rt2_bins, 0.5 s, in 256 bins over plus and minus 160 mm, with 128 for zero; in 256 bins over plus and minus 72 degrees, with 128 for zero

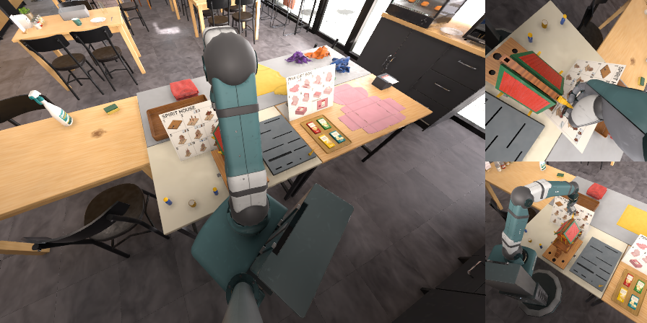R 455 -347 343, -24 -57 -78, 47 64 -61, 0, tips 19 60 115, 23 74 99, 5 73 106. Base. Head -51 58. Camera -16 119 864, 34 -41 -85, -77 -63 0

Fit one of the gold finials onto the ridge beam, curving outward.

0 128 127 117 128 128 128 254 128 128 128 128 128 128 128 128 128 128 128 128 128 128
